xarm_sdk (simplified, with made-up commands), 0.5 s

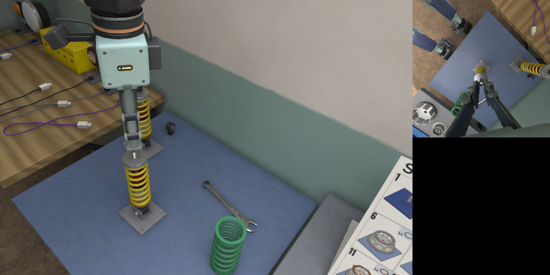R 457 -31 234, -1 1 -100, 62 79 0, 13. Base. Camera 214 -333 569, 63 40 -66, 58 -81 6
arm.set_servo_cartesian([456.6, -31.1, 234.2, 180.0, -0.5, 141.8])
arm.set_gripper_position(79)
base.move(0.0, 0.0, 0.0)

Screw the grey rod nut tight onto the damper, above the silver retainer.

arm.set_servo_cartesian([456.5, -30.7, 230.1, 180.0, -0.4, 141.8])
arm.set_gripper_position(54)
base.move(-0.2, 0.0, 0.0)
